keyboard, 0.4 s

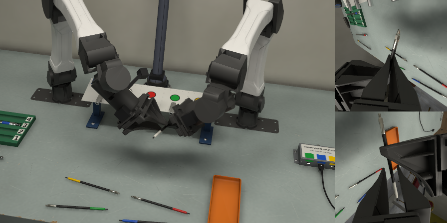R 16 719 915, 72 66 -23, 66 -75 -8, 21. L 38 736 941, -76 64 14, 53 73 -44, 5. Camera 1685, 3 60 80, 100 -4 0

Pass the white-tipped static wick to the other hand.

R> a28 r25 w16 i8 e1 l5 z6 L> f2 l1 x5
